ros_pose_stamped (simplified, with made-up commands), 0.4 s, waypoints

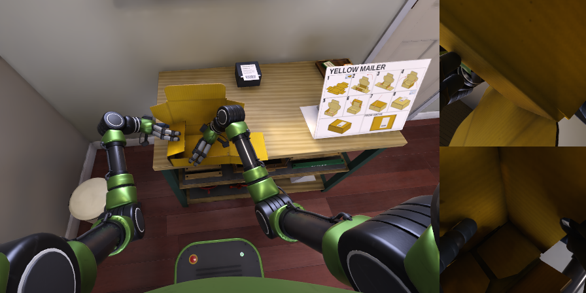R 491 60 43, -46 63 -63, -81 -1 58, 70, tips 0 -44 145, 12 43 147, -12 43 147. L 584 125 88, -13 -95 -28, 79 7 -61, 98, tips 0 60 145, 12 -56 147, -12 -55 147. Base. Head -5 59. Camera 98 -6 759, 51 -5 -86, -9 -100 0
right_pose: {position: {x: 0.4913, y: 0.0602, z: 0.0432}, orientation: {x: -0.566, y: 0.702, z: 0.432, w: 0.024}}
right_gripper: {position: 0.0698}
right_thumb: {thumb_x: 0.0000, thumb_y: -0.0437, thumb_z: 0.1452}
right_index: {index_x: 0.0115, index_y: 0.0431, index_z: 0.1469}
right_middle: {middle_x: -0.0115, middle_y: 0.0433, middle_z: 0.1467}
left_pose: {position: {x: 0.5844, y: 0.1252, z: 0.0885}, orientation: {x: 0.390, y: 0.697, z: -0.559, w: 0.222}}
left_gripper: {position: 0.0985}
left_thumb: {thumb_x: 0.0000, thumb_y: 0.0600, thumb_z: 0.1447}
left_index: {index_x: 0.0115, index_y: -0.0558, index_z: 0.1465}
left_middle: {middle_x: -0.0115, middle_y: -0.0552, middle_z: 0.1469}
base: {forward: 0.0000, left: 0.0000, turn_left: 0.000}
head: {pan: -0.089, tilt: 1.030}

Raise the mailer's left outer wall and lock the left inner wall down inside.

right_pose: {position: {x: 0.4886, y: 0.0598, z: 0.0302}, orientation: {x: -0.558, y: 0.705, z: 0.438, w: 0.007}}
right_gripper: {position: 0.0976}
right_thumb: {thumb_x: 0.0000, thumb_y: -0.0721, thumb_z: 0.1413}
right_index: {index_x: 0.0115, index_y: 0.0434, index_z: 0.1469}
right_middle: {middle_x: -0.0115, middle_y: 0.0424, middle_z: 0.1467}
left_pose: {position: {x: 0.5879, y: 0.1199, z: 0.0857}, orientation: {x: 0.346, y: 0.735, z: -0.532, w: 0.241}}
left_gripper: {position: 0.0816}
left_thumb: {thumb_x: 0.0000, thumb_y: 0.0504, thumb_z: 0.1467}
left_middle: {middle_x: -0.0115, middle_y: -0.0556, middle_z: 0.1469}
base: {forward: -0.0001, left: -0.0001, turn_left: 0.000}
